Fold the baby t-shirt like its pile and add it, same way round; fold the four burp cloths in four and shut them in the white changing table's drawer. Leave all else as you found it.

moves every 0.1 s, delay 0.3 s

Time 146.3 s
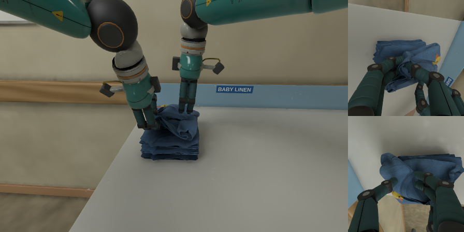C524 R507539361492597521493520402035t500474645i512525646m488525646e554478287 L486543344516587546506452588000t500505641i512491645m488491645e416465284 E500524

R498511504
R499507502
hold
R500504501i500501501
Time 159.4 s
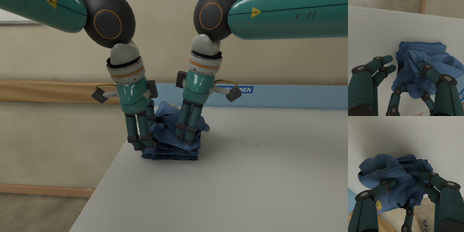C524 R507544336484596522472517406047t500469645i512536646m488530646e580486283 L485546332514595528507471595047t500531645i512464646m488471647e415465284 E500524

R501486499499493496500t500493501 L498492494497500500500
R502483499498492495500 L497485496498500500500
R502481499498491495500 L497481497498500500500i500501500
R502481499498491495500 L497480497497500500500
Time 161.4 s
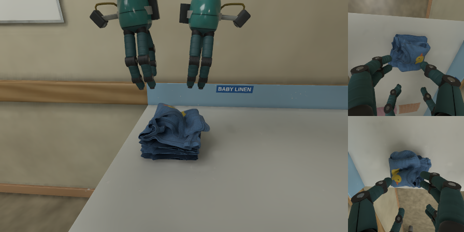C524 R511514343491598515493515401060t500461645i512538646m488538646e574467287 L486514340513598514507485599060t500539645i512462646m488462647e421451284 E500524

hold
L500500501
L499500501
hold
hold
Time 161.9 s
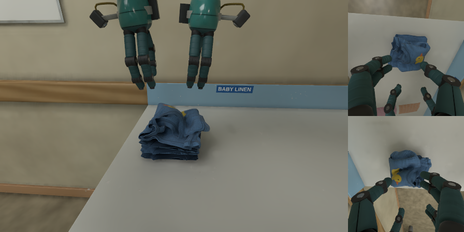C524 R511514343491598515493515401060t500461645i512538646m488538646e574467287 L486514340513598514507485599060t500539645i512462646m488462647e421451284 E500524

hold
R501510486506499500500t500508500i500492500m500492500
R501519471513498499500t500502500i500499500m500499500
R502522466515497499500t500509498i500493499m500493499
R501521468515497499500t500505500i500495500m500495500
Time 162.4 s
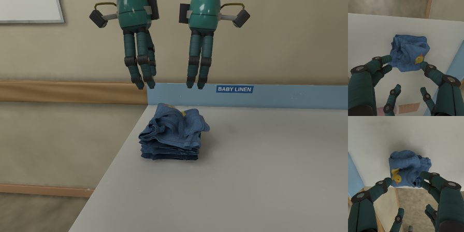C524 R511514343491598515493515401060t500461645i512538646m488538646e574467287 L486514340513598514507485599060t500539645i512462646m488462647e421451284 E500524

R500521471515497499500
R500521474515497498500t500503501i500496501m500496501 L500501501
R500520477514497499500t500503500i500496500m500496500
R500519479514497499500t500506499i500496499
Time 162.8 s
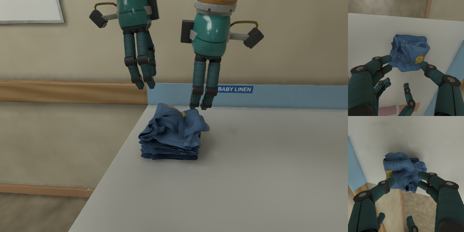C524 R511522330492593536497535407046t500469645i512531646m488532646e586472284 L486514340513598514507485599060t500539645i512462646m488462647e421451284 E500524

R501518481515497499500t500514496i500489497m500490498
R500517484515497499500t500503500i500497500m500498500
R500517487515497499500t500496501i500502501m500501501
R500516490515498498500
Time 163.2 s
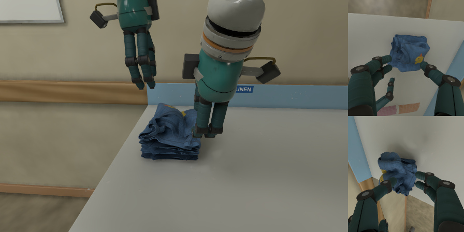C524 R512531320492583555501555417037t500473645i512527646m488527646e591478281 L486514340513598514507485599060t500539645i512462646m488462647e421451284 E500524

R500513494512498499500
R498509496509498500500e495503501
R495508496508498500500e480471513
R499508499507499499500e465440521
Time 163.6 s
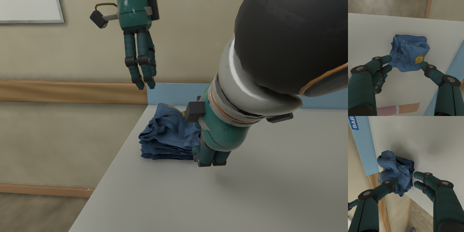C524 R512538315491569572505573432033t500475645i512525646m488525647e591487280 L486514340513598514507485599060t500539645i512462646m488462647e421451284 E500524

R503510503506500499500e454434519
R504513504505501500500e447447513
R503514505504501500500e446462507
R503513507504501500500e449474502
